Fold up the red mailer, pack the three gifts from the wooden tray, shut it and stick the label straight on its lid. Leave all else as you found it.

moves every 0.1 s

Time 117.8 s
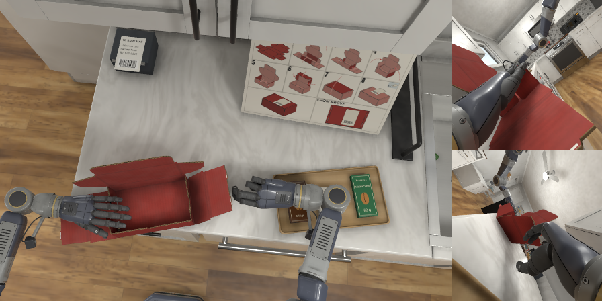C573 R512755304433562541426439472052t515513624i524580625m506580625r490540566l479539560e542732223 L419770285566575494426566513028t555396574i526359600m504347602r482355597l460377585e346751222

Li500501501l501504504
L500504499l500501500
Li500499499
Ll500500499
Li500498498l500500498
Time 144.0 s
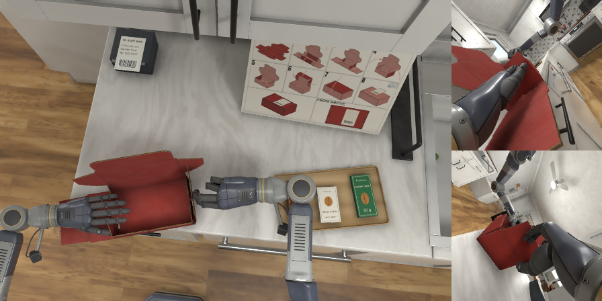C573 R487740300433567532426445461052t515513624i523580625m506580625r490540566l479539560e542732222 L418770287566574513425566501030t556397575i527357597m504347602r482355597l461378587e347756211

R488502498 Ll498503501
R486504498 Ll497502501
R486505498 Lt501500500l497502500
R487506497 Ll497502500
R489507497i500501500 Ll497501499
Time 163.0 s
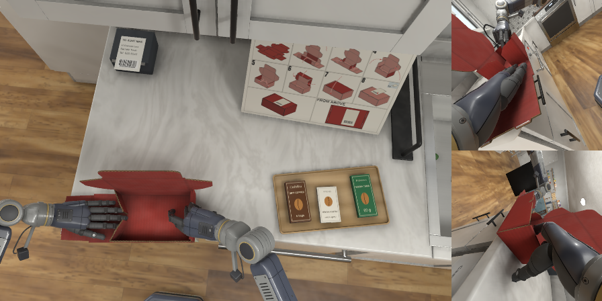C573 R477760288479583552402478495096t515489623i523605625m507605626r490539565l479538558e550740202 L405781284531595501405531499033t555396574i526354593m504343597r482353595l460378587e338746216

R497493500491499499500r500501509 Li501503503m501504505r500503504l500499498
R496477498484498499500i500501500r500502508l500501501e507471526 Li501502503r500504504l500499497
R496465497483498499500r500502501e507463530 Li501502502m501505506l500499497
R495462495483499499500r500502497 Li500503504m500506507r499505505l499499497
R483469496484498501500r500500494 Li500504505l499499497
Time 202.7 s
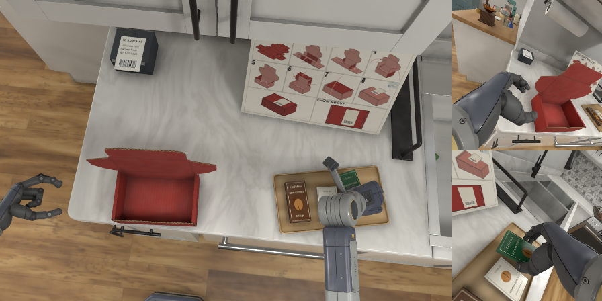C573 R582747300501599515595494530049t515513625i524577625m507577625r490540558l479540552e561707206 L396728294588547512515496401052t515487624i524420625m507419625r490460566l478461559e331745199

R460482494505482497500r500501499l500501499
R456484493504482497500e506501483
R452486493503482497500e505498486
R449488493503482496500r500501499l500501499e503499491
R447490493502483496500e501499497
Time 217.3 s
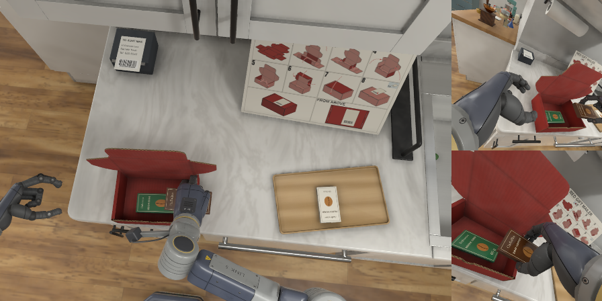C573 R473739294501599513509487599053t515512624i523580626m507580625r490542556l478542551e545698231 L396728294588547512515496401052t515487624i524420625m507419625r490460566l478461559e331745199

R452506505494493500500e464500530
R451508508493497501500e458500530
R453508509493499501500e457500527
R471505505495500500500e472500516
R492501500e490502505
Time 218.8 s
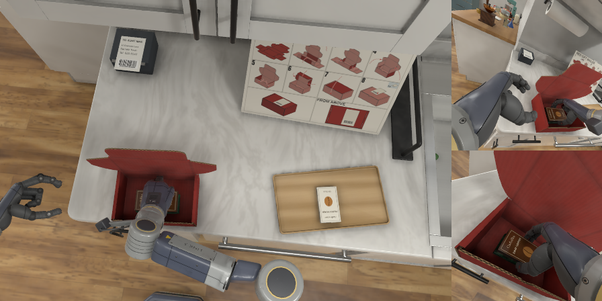C573 R452760298500600502504498600053t515512624i524580626m507580625r490542556l478542551e526707244 L396728294588547512515496401052t515487624i524420625m507419625r490460566l478461559e331745199

R501502499
hold
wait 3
R501498498
hold
hold
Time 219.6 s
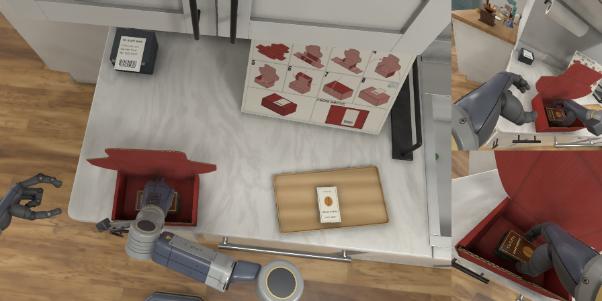C573 R452760297500600502505498600053t515512624i524580626m507580625r490542556l478542551e526707244 L396728294588546512515496401052t515487624i524420625m507419625r490460566l478461559e331745199

hold
Rt500506500i500497500m500497500
R501500499t501500500i500499500m500499500
Rt500498500i500502500m500501500
Rt500498500i500503500m500503500
Rt500497500i500504500m500504500
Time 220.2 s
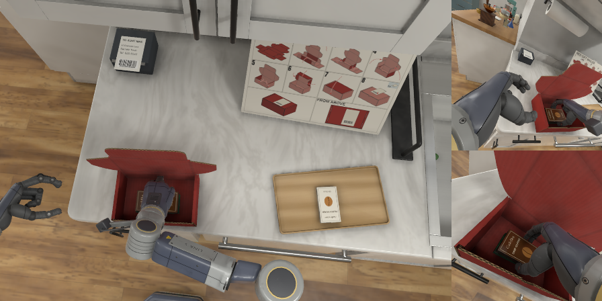C573 R452760297500600502505498600058t515510625i524583626m507583625r490542556l478542551e526707244 L396728294588547512515496401052t515487624i524420625m507419625r490460566l478461559e331745199

Rt500493500i500508500m500508500r500499502l500499501
Rt500494500l501498505
Rr500499506l500499503
Rr500499504l501498506
hold
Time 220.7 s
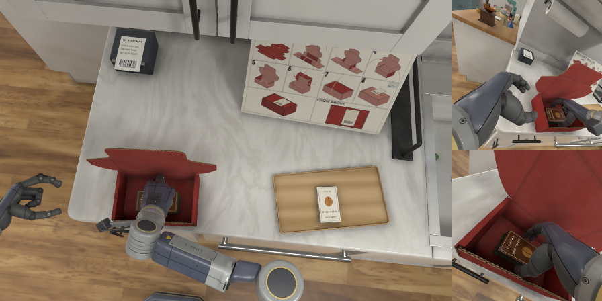C573 R452760297500600502505498600072t515503625i524590626m507590625r490540562l478540556e526707244 L396728294588546512515496401052t515487624i524420625m507419625r490460566l478461559e331745199

R501492499r500500502
R501481499r500500502l500500502
R501473498r500500502e499484502
R501470498r500500502
R507469496503502500500r500500502
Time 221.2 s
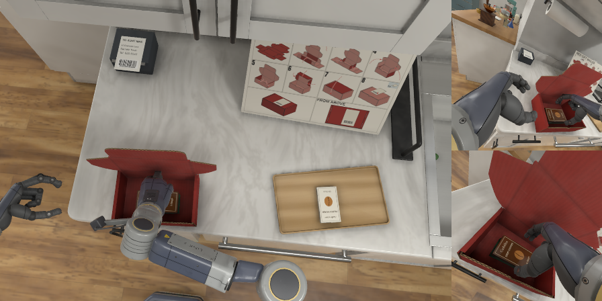C573 R452748297500600503505497600072t515503625i524590626m507590625r490540564l478539559e526702244 L396728294588546512515496401052t515487624i524420625m507419625r490460566l478461559e331745199

R518470492508505500500r500500502
R528474490511509500500e521488489
R533482491509514501500e519491489
R536490493506517502500e518497489
R541493495505518503500e521502486
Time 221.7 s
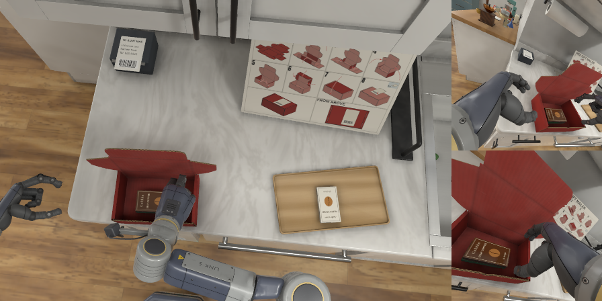C573 R469738294501598518528482594072t515503625i524590626m507590625r490540566l478539559e535697239 L396728294588546512515496401052t515487624i524420625m507419625r490460566l478461559e331745199

R546495496504518503500e525503482
R551496495503518503500e526502479
R554497496503518503500e527503475
R555499497502517504500e526504473
R555500498501516504500e524505472
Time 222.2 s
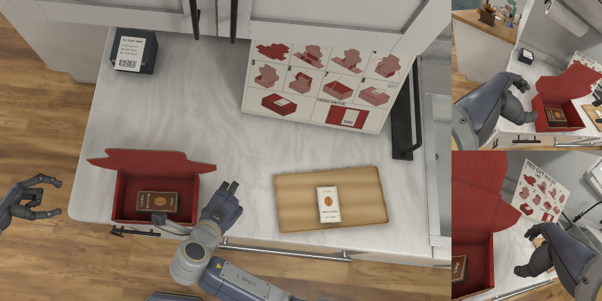C573 R497737292501597523559481579072t515503625i524590626m507590625r490540566l478539559e550699226 L396728294588547512515496401052t515487624i524420625m507419625r490460566l478461559e331745199

R555500499501516503500e522505472
R555501500500516503500e518504474
R554502500499515503500e516504475
R554502501499515503500e512505478
R555503502498516503500e510503481
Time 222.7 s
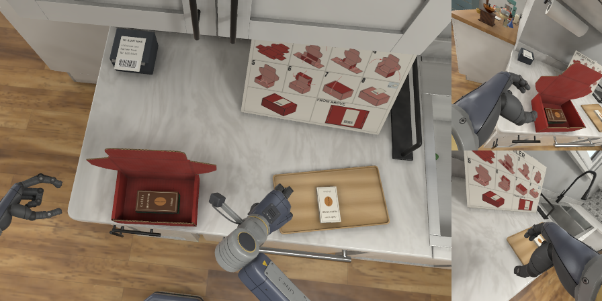C573 R527737293501598522580486558072t515503625i524590626m507590625r490540566l478539559e560701211 L396727294588547512515496401052t515487624i524420625m507419625r490460566l478461559e331745199

R555504502497516503500e507500486
R554505502496516503500e505502490
R552504504496517503500e502501496
R549506504495518503500e498501504
R545508504495518502500e496498509
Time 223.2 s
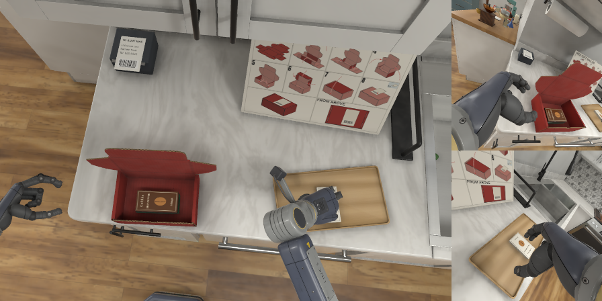C573 R556741294500599513595496530072t515503625i524590626m507590625r490540566l478539559e561702207 L396728294588547512515496401052t515487624i524420625m507419625r490460566l478461559e331745199

R539509504494518502500
R532510503493517501500
R525513503492515500500
R516512502493510500500
R506505501497504500500
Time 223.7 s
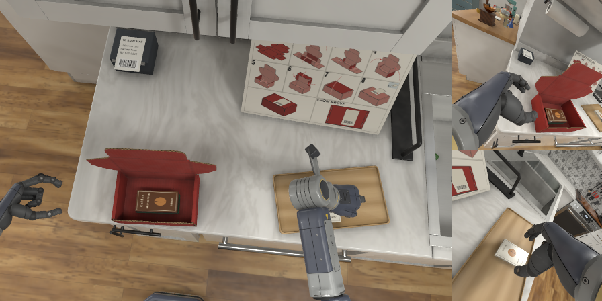C573 R570747296500600500600500505072t515503625i524590626m507590625r490540566l478539559e557702216 L396728294588547512515496401052t515487624i524420625m507419625r490460566l478461559e331745199

R501500499
hold
hold
hold
hold
R499500499
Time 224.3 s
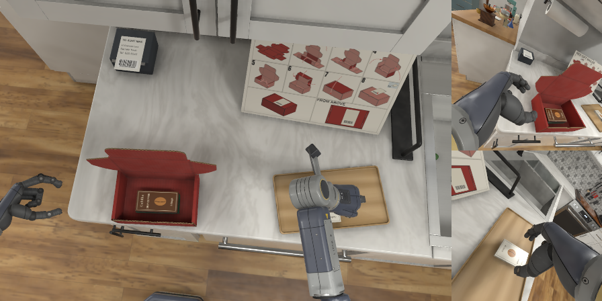C573 R570747296500600500600500505072t515503625i524590626m507590625r490540566l478539559e557702217 L396728294588547512515496401052t515487624i524420625m507419625r490460566l478461559e331745199

hold
R499499499
hold
hold
R501514499
R502528499
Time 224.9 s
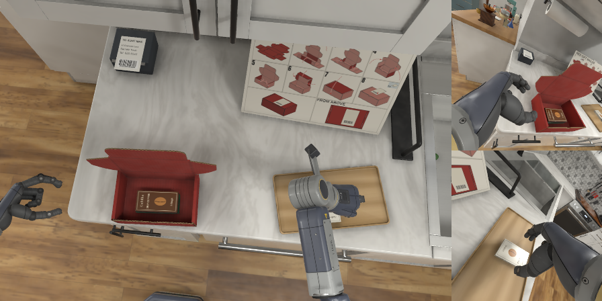C573 R570750296500600500600500505072t515503625i524590626m507590625r490540566l478539559e556703217 L396728294588547512515496401052t515487624i524420625m507419625r490460566l478461559e331745199

R502531499e498514501
R502525499e498509502
R500521499
R499517499500500500500
R500509499
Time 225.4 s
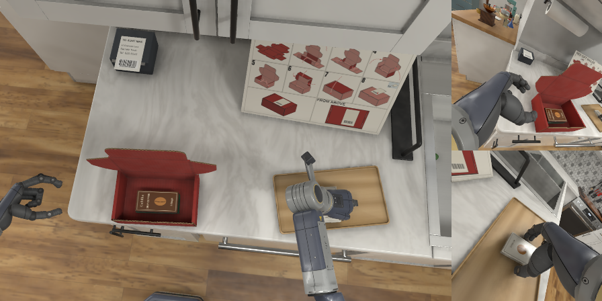C573 R571764296500600500600500505072t515503625i524590626m507590625r490540566l478539559e556710216 L396728294588547512515496401052t515487624i524420625m507419625r490460566l478461559e331745199

R500502499
hold
hold
Rt500504500i500498500m500496500
Ri500497500m500495500
Rt500504500m500495500
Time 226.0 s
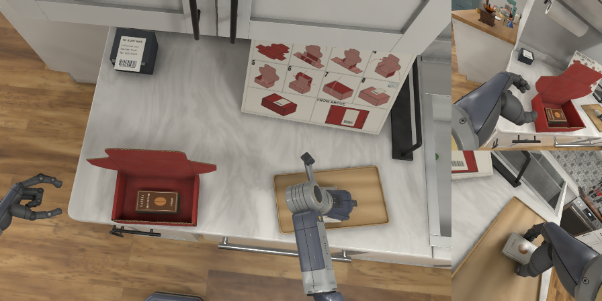C573 R571764296500600500600500505067t516506625i524588626m507587625r490540566l478539559e556710216 L396728294588547512515496401052t515487624i524420625m507419625r490460566l478461559e331745199

Rt499504500i500497500m500495500
Rt499504500i500497500m500495500
Rt500504500i500497500m500495500
Rt500504500i500496500m500495500
R500500499t500504500i500496500m500495500
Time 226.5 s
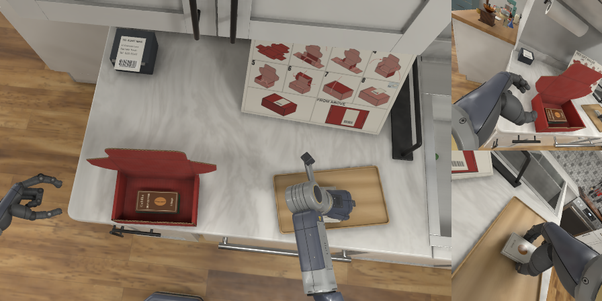C573 R571764296500600500600500505057t515511625i524584626m507580625r490540566l478539559e556710216 L396728294588547512515496401052t515487624i524420625m507419625r490460566l478461559e331745199

Rt500499500i500496500m499500500
Ri500496500
Ri500495500m500501500
Ri500495500
Ri500498500
